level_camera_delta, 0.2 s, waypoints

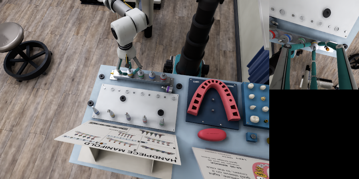R -85 806 513, 0 100 0, -90 0 43, 32, tips 0 -20 199, 20 12 199, -21 10 200. Base. Camera 868, -7 89 45, 100 8 0

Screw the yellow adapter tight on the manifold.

R500498500500434500502t500499500i501500499m499500500 B500500500
